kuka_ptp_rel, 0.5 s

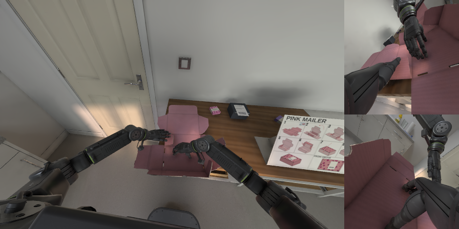R joints 29 25 -56 89 63 -56 -44, 429 -11 872, 1 4 -100, 12 99 4, 81, tips 13 -11 103, 18 89 104, 3 90 105, -11 90 102, -24 88 85. L joints 26 44 -50 94 68 -41 -30, 485 146 896, 6 -10 -99, -55 83 -11, 24, tips 47 -87 63, 23 -119 84, 4 -129 85, -15 -122 82, -33 -104 71. Torso joints 868. Base. Head 7 46. Camera 130 11 1539, 68 9 -72, 13 -99 0

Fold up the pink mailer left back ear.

R: PTP_REL {A1 -0.03, A2 0.01, A3 -0.04, A4 0.17, A5 -0.17, A6 -0.02, A7 0.19}
L: PTP_REL {A1 -4.78, A2 7.03, A3 3.68, A4 1.19, A5 11.43, A6 5.21, A7 -9.82}
